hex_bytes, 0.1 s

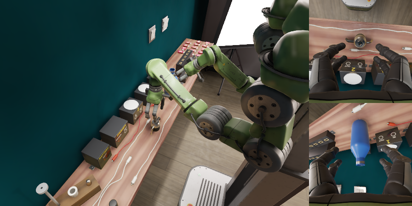R 163 580 866, -43 77 48, -75 0 -67, 104, tips 18 -60 147, 18 60 147, -18 60 147, -18 -60 147. L 15 639 628, 0 100 0, -38 0 -92, 72, tips 18 44 147, 18 -44 147, -18 -44 147, -18 44 147. Base. Camera 766, 1 68 74, 100 -2 0

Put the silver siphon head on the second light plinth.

8088028207FF7F88012D180080080080080080080080080080080080080B8048238008008006CB800800800800800800800800800800800800800800800
